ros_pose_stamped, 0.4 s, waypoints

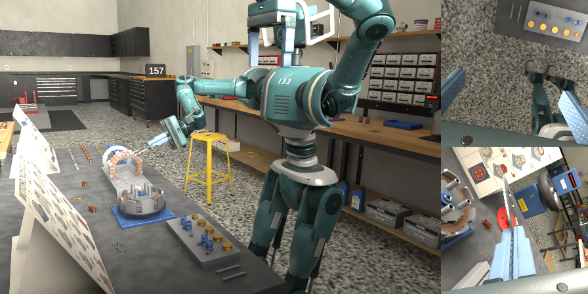R 557 -88 1084, 92 22 -32, 36 -22 91, 1. L 435 408 1361, 0 0 -100, 0 -100 0, 110. Base. Camera 878 1043 1355, -45 -86 -23, -89 46 1
right_pose: {position: {x: 0.5574, y: -0.0876, z: 1.0841}, orientation: {x: 0.593, y: 0.553, z: 0.507, w: 0.291}}
right_gripper: {position: 0.0013}
left_pose: {position: {x: 0.4348, y: 0.4079, z: 1.3607}, orientation: {x: -1.000, y: 0.000, z: 0.000, w: 0.000}}
left_gripper: {position: 0.1100}
base: {forward: 0.0000, left: 0.0000, turn_left: 0.000}

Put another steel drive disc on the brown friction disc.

right_pose: {position: {x: 0.5635, y: -0.0148, z: 1.0243}, orientation: {x: 0.477, y: 0.619, z: 0.500, w: 0.374}}
right_gripper: {position: 0.0002}
left_pose: {position: {x: 0.4347, y: 0.4079, z: 1.3605}, orientation: {x: -1.000, y: 0.000, z: 0.000, w: 0.000}}
base: {forward: -0.0005, left: 0.0000, turn_left: 0.000}
